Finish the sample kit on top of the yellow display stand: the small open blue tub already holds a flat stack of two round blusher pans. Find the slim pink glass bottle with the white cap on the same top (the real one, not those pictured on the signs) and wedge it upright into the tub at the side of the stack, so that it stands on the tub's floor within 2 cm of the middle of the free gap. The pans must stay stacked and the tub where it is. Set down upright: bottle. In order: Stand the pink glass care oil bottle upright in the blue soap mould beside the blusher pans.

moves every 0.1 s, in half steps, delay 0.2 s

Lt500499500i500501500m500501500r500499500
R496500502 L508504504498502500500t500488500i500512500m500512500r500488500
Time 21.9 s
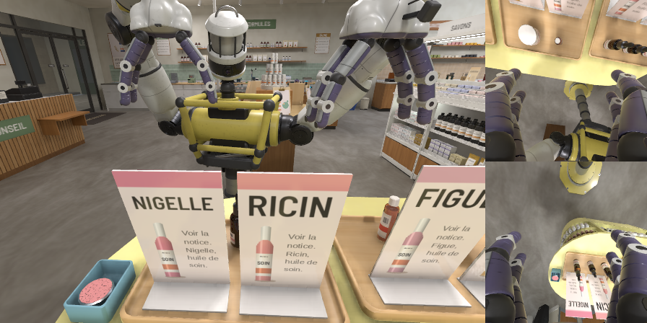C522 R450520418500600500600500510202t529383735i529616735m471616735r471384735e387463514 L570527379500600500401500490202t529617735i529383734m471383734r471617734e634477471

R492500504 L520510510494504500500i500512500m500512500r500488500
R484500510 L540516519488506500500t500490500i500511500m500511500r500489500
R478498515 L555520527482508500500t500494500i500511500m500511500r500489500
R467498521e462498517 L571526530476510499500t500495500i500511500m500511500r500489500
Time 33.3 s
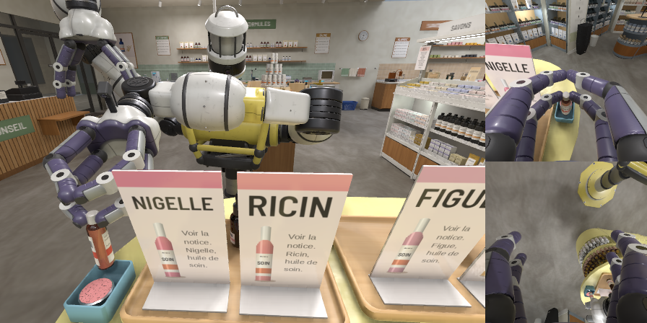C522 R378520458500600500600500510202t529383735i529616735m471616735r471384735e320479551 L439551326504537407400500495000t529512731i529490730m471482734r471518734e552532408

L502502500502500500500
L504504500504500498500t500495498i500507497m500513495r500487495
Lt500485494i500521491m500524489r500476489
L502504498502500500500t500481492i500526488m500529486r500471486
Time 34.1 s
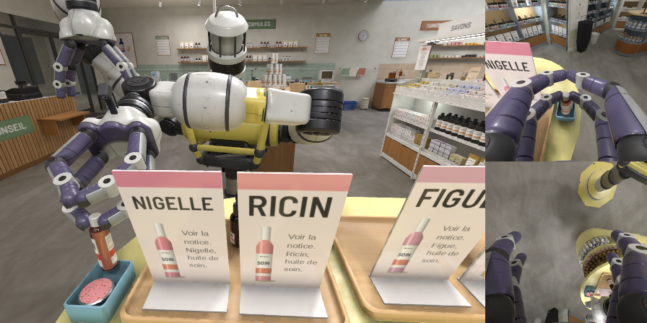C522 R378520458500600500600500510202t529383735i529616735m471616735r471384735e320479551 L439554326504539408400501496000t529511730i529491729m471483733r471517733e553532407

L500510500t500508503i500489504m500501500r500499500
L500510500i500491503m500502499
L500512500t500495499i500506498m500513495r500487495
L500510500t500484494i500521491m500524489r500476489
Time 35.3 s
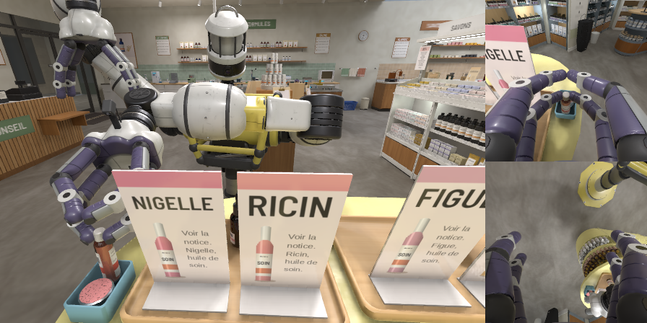C522 R378520458500600500600500510202t529383735i529616735m471616735r471384735e320479551 L439560326504539408400501496006t529516732i529485732m471482734r471519734e553536406

L500510500t500485494i500521491m500524489r500476489
L500506500t500482492i500525488m500529486r500471486
L500506500m500528487r500472487
L500506500t500494497i500509496m500521491r500479491
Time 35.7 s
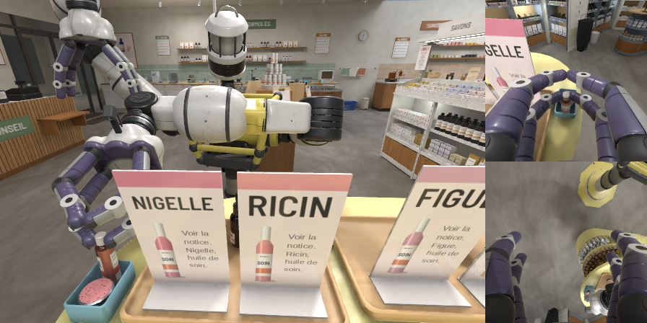C522 R378520458500600500600500510202t529383735i529616735m471616735r471384735e320479551 L439563326504539408400501495000t529511731i529491729m471483733r471517733e553537406

Lt500500499i500501500m500513495r500487495
L500500500t500506502i500493503m500505499r500495499
Lt500508503i500489504m500501500r500499500
Lt500506502i500491503
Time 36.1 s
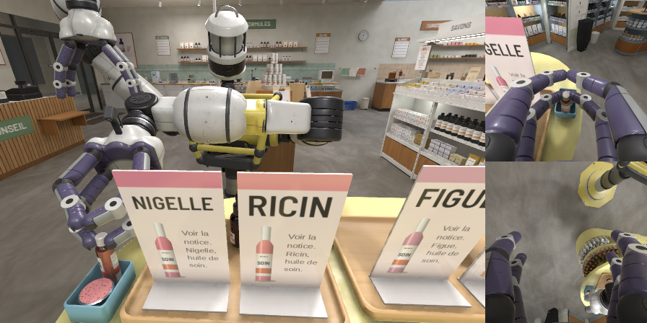C522 R378521458500600500600500510202t529383735i529616735m471616735r471384735e320479551 L439563326504539408400501495002t529515731i529488731m471482734r471518734e553537406

Lt500502501
Lt500499500i500500501m500503499
Li500501500
Lt500492498i500511496m500512495r500488495
Lt500485494i500521491m500523490r500477490
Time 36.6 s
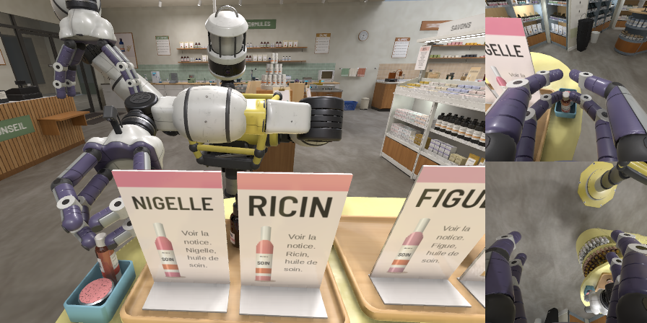C522 R378520458500600500600500510202t529383735i529616735m471616735r471384735e320479551 L439563326504539408400501495011t529518733i529481734m471481734r471519734e553537406

Lt500482492i500526488m500529486r500471486
Lt500488495i500517492m500527488r500473488
Lt500495497i500508496m500519492r500482492
Lt500501500i500499500m500511496r500490496
Lt500507502i500491503m500502499r500498499
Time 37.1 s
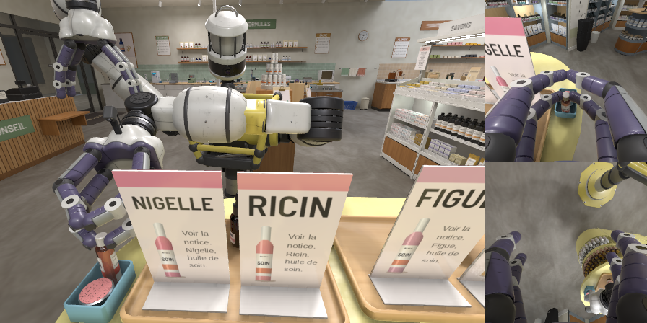C522 R378520458500600500600500510202t529383735i529616735m471616735r471384735e320479551 L439563326504539408400501495000t529511731i529491730m471483733r471517733e553537406

Lt500507503i500491504m500501500r500499500
Lt500504501i500494502m500503499r500497499
Lt500492497i500510496m500515494r500485494
Lt500489495i500516493m500519492r500481492
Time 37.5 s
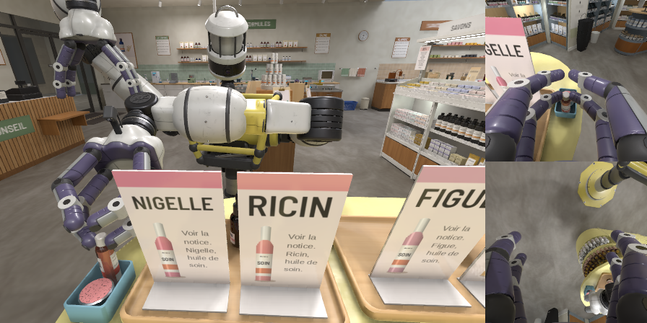C522 R378520458500600500600500510202t529383735i529616735m471616735r471384735e320479551 L439563326504539408400501495009t529517733i529483733m471481734r471519734e553537406

Lt500499499i500504498m500508496r500492496
Lt500518503i500482503m500491500r500509500
Lt500526504i500472505m500481501r500519501
Lt500522503i500475504m500479502r500521502
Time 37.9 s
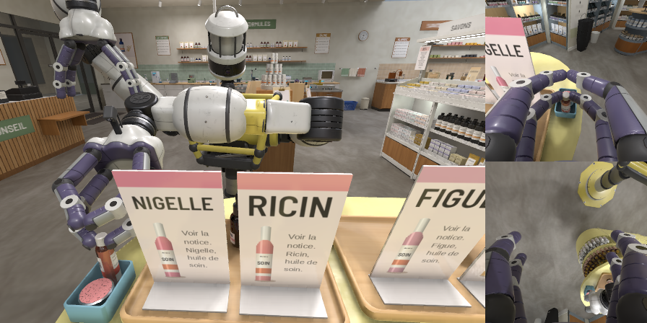C522 R378520458500600500600500510202t529383735i529616735m471616735r471384735e320479551 L439563326504539408400501495017t529523733i529481732m471479733r471521733e553537406

Lt500510501m500487501r500513501
hold
Li500499500
L500498500
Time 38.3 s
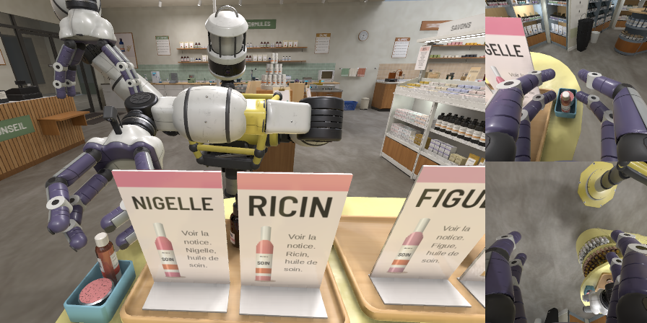C522 R378520458500600500600500510202t529383735i529616735m471616735r471384735e320479551 L439563326504539408400501495051t529538735i529462735m471462734r471538734e553537406

L500488500i500501500
L500472502
L500452502
L500436502
L500412502
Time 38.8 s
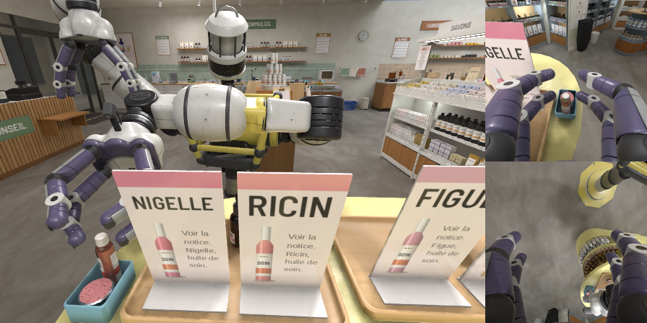C522 R378521458500600500600500510202t529383735i529616735m471616735r471384735e320479551 L439559326504539408400501496051t529538735i529462735m471462734r471538734e553534407

L500398504
L500402504
L500418504
L500442502
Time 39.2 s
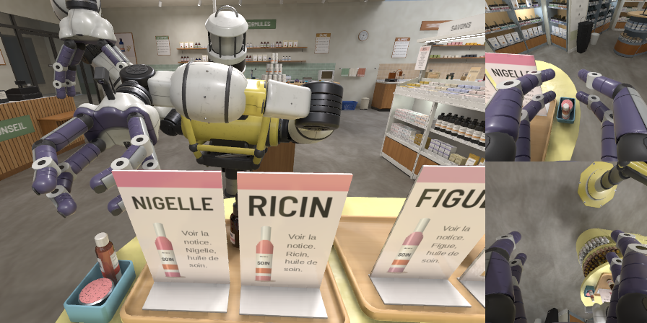C522 R378520458500600500600500510202t529383735i529616735m471616735r471384735e320479551 L439540327505539408400501495050t529538735i529462735m471462734r471538734e552525411

L500464500
L500480500
hold
hold
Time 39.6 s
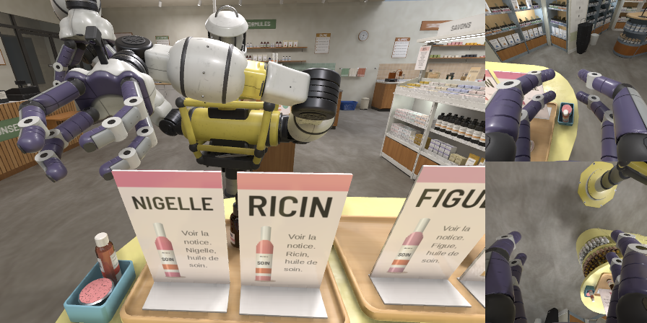C522 R378521458500600500600500510202t529383735i529616735m471616735r471384735e320479551 L439529327505540408400501495050t529538735i529462735m471462734r471538734e551520413

hold
hold
hold
hold
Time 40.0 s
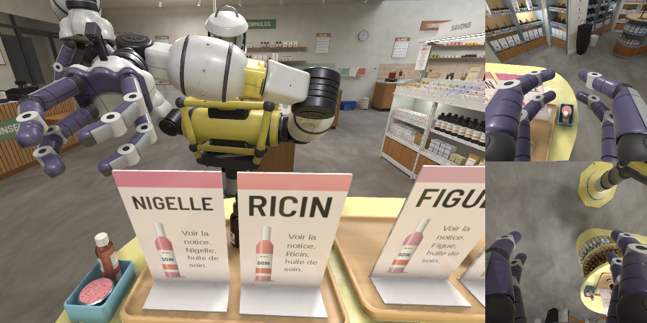C522 R378521458500600500600500510202t529383735i529616735m471616735r471384735e320479551 L439529327504539408400501495050t529538735i529462735m471462734r471538734e551520413

hold
hold
hold
hold
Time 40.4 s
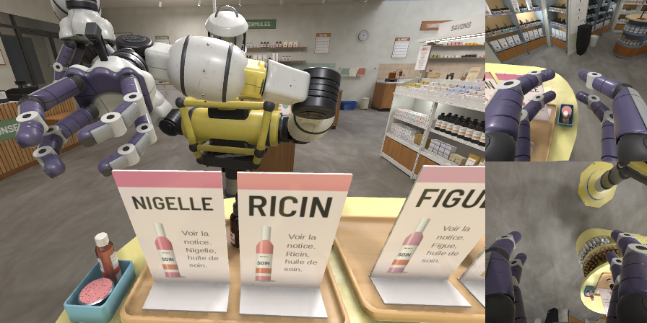C522 R378520458500600500600500510202t529383735i529616735m471616735r471384735e320479551 L439529327504539408400501495050t529538735i529462735m471462734r471538734e551520413

hold
hold
hold
hold
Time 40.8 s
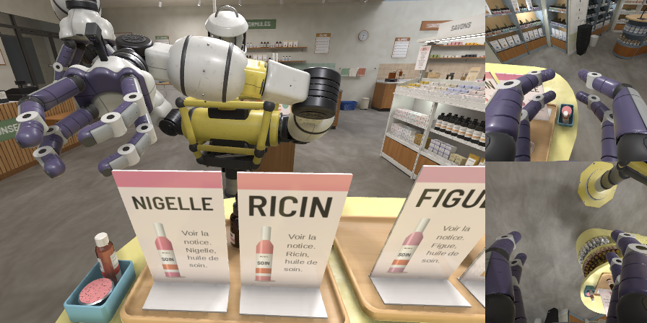C522 R378520458500600500600500510202t529383735i529616735m471616735r471384735e320479551 L439529327504539408400501495050t529538735i529462735m471462734r471538734e551520413

done
